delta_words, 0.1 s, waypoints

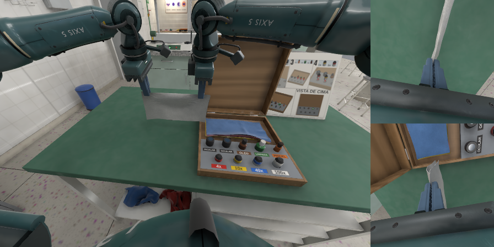R 55 199 396, 2 98 19, -9 19 -98, 2. L -139 200 416, 0 98 19, -11 19 -98, 2. Base. Head 6 40. Camera 1182, 0 64 77, 100 0 0

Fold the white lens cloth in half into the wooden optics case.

R right 55 up 2 away 2 tipnear 1 close 2 L right 55 up 4 away 4 tipnear 2 ccw 1 open 2 B500501500 E504499
